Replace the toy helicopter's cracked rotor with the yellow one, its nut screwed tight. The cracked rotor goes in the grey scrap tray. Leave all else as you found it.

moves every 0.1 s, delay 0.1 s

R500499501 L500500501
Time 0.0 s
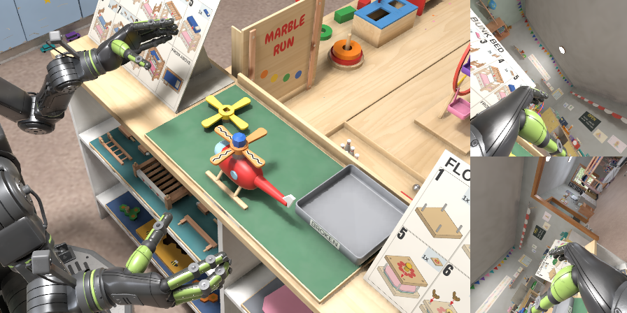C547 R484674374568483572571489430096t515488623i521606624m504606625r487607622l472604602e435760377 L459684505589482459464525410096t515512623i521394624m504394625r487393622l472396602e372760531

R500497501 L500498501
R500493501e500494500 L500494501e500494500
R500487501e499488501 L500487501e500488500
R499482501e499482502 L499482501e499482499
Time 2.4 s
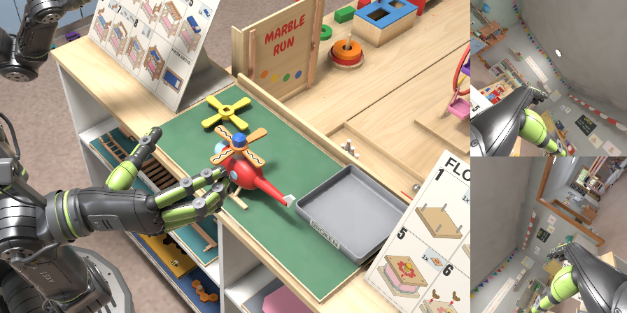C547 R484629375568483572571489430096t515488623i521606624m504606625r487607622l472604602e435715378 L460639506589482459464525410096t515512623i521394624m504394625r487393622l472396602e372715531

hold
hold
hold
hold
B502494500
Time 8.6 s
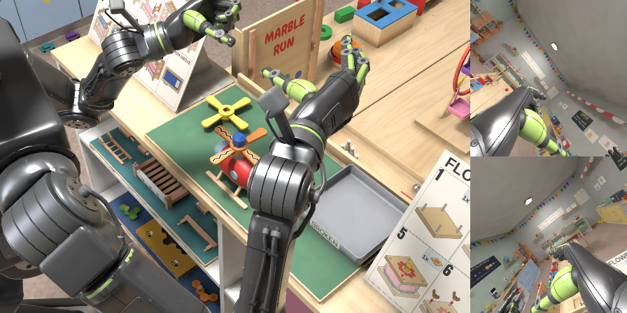C547 R523628419471516594593482531096t515488623i521606624m504606625r487607622l472604602e501694335 L503639465589482458463525411072t515512623i515395624m506457574r490460567l479461560e415715491

R486525544490487502500e510485498
R487528540490489500500e509485498
R488530537491490498500e509486498
R489533534491491497500e509485499
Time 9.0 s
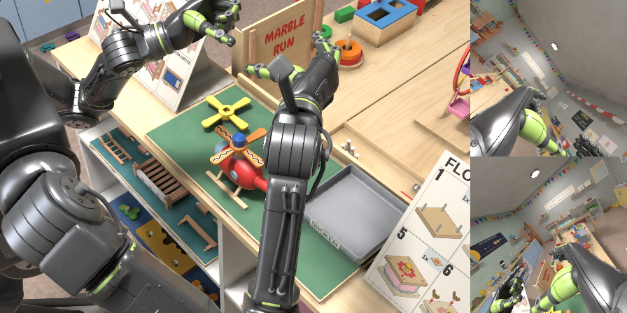C547 R518640436455528585586488550096t515488623i521606624m504606625r487607622l472604602e505687334 L503639465589482458463525411072t515512623i515395624m506457574r490460567l479461560e415715491

R490535531491492497500e508486499
R491536527492493496500e506488499
R492538523492494495500e506487499
R493539519492494495500e506487498
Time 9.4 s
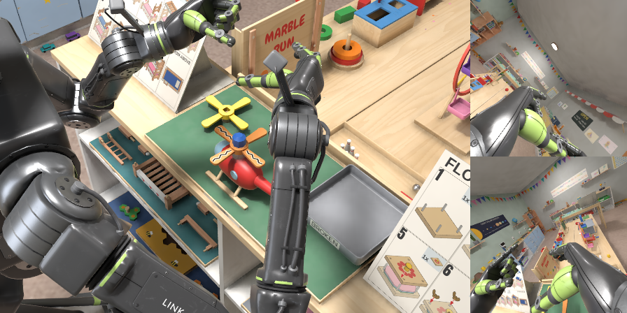C547 R514659449447542574578491561096t515488623i521606624m504606625r487607622l472604602e508682334 L503639465589482458463525411072t515512623i515395624m506457574r490460567l479461560e415715491

R494539515492495495500e506486499
R496539511492496496500e505488498
R497539508492496496500e504490498
R498538505493497496500e503490498
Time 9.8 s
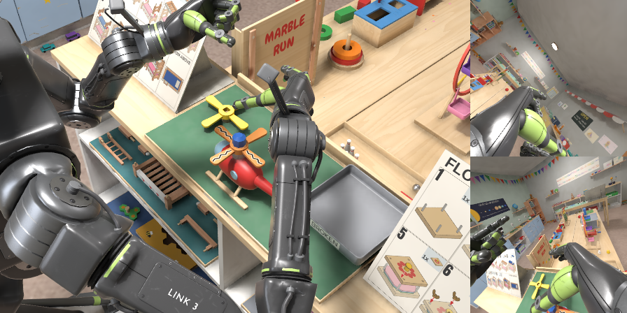C547 R513675452445552565574494567096t515488623i521606624m504606625r487607622l472604602e510677333 L503639465589482458463525411072t515512623i515395624m506457574r490460567l479461560e415715491

R498536502494497496500e502491496
R499535499494498496500e502491497
R500532497494498497500e502492498
R500529496494498497500e502493498
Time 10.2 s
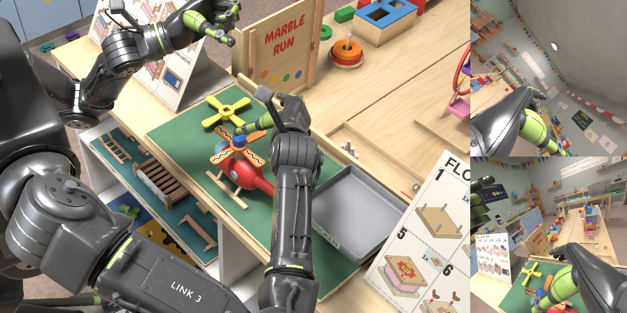C547 R513691452445560558571497570096t515488623i521606624m504606625r487607622l472604602e511673332 L503639465589482458463525411072t515512623i515395624m506457574r490460567l479461560e415715491

R500527496495499497500e502493500
R500523495496499497500e501494498
R501520495496499498500e501495498
R501517495496500498500e501496499
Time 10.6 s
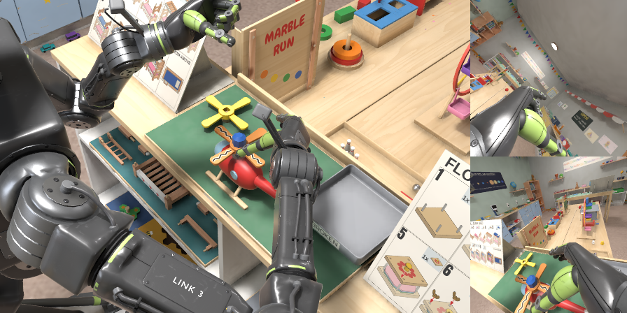C547 R513702449446565553570499572096t515488623i521606624m504606625r487607622l472604602e512670331 L503639465589482458463525411072t515512623i515395624m506457574r490460567l479461560e415715491

R500513496497500498500e500498499
R499509497e500498499
R499506498
R499502499499500500500
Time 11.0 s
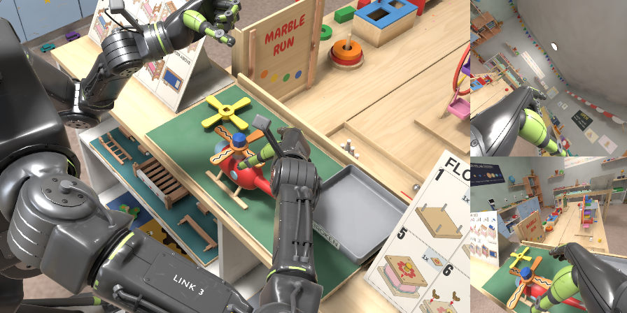C547 R514707448447568551570500572096t515488623i521606624m504606625r487607622l472604602e512670331 L503639465589482458463525411072t515512623i515395624m506457574r490460567l479461560e415715491

hold
hold
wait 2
R498498500
R497497501
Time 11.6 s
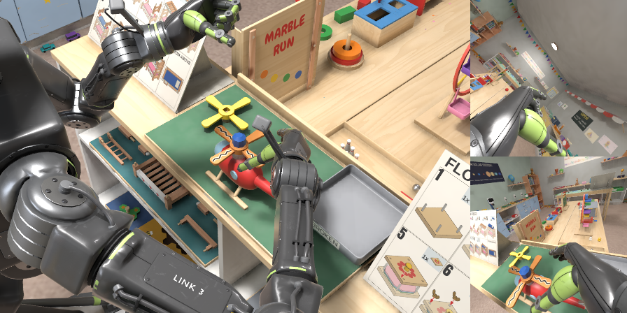C547 R514707448447568551570500572096t515488623i521606624m504606625r487607622l472604602e512670331 L503639465589482458463525411072t515512623i515395624m506457574r490460567l479461560e415715491

hold
hold
hold
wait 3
L498503500501500504500t500489502i500517502
